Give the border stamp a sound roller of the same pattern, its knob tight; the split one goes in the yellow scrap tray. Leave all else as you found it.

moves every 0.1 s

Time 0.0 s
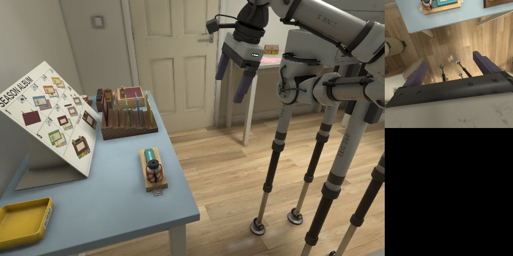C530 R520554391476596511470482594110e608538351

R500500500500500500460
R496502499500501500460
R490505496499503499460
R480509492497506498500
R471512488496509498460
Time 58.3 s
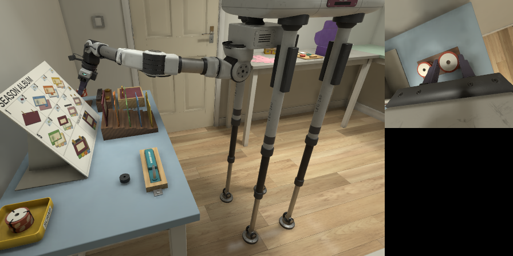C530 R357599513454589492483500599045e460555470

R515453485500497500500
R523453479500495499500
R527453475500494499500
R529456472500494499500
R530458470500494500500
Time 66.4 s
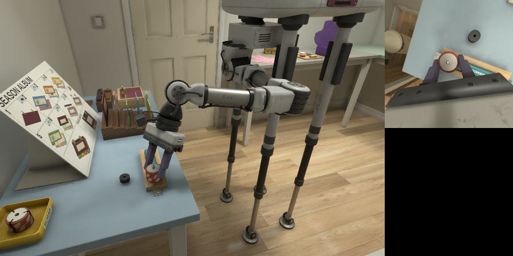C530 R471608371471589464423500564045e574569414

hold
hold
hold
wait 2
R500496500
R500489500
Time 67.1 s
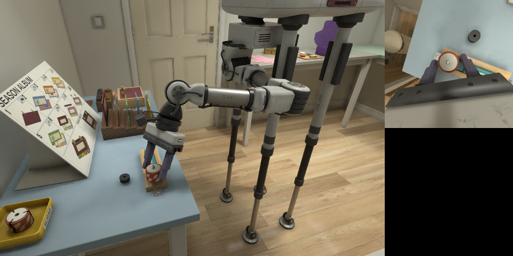C530 R471608371471589464423500564058e574569414

R496480500502500499500
R490473501506500496500
R482473502510500492500
R473480503513500489500
R467492504514500488500
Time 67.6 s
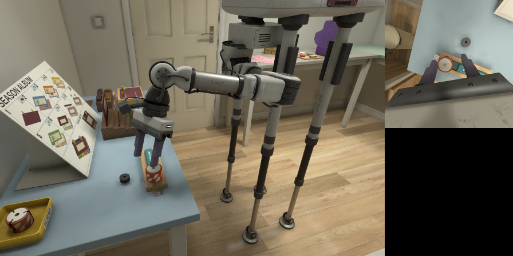C530 R464597371479595475423500563058e561560411

R464505504514500488500
R467514504513500488500
R474519504512500490500
R483519503509500492500
R491516502506500494500
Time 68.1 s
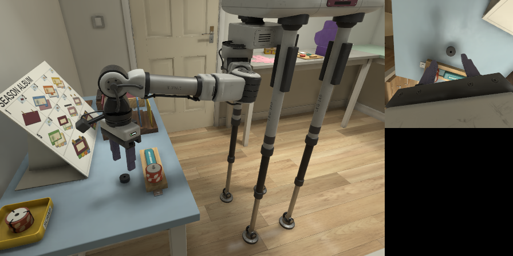C530 R450603373497600497423500563058e533558410

R496510501504500497500
hold
hold
hold
R500506500
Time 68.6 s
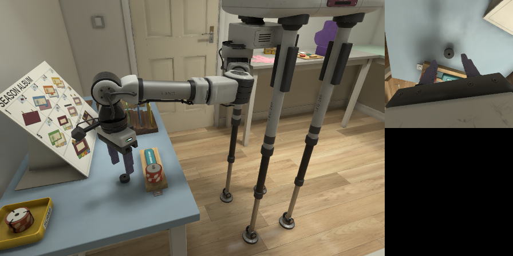C530 R449605373500600501423499563058e530560410

R500514501
R500524501
R500528500
R500525500
R500517500
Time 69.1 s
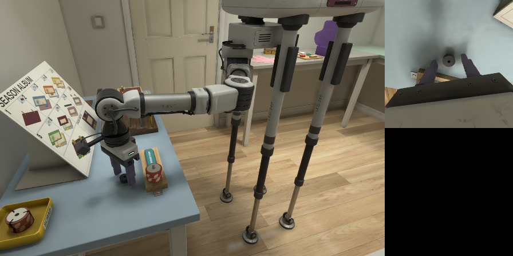C530 R449617373500600501423499563058e531565410

R501509500
hold
R500500500
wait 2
R500499500500500500460
R500499500500500500460
R500500500500500500460
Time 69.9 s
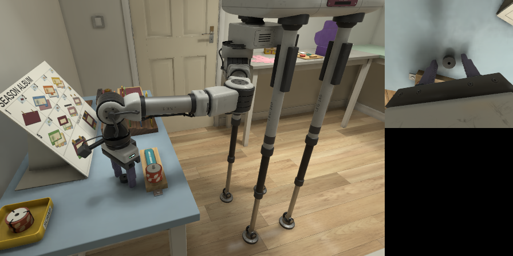C530 R449618373500600501423499563058e531566410

hold
R500500500500500500460
R500500500500500500461
hold
hold
R500496500500498500500
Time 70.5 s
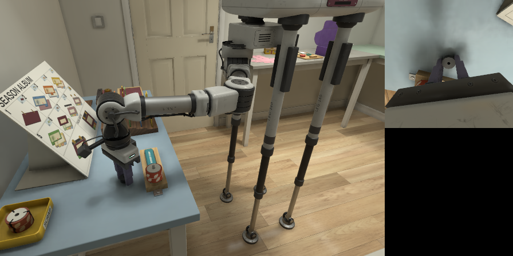C530 R449618373500600501423499563028e531566410

R500490500500496500500
R500480500500492500500
R500471500500488499500
R505463500500483499500
R513458498500479500500
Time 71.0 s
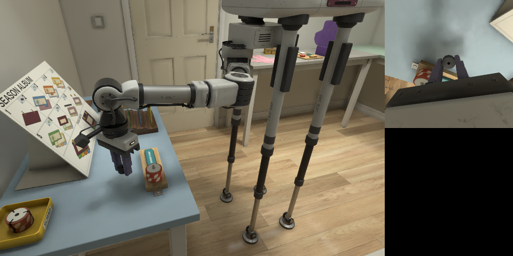C530 R449609373500600500415500553028e531560410

R526465496500476500500
R538479495500477500500
R543492495501479499500e540499498
R541499495501483500500e537504498
R530504497501488500500
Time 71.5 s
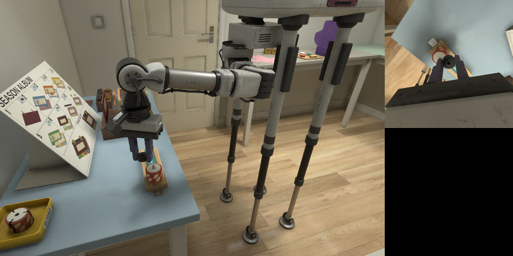C530 R467597371499600500401499515028e546556410

R518508498500493499500
R507508500500497499500
R502505500
hold
hold
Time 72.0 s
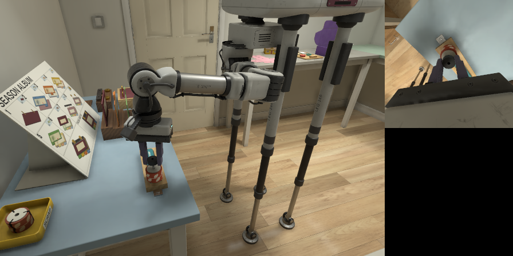C530 R471600371500600500400500508028e551557410

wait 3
R500501500
R500503500
R500505500
R500505500
R500504500
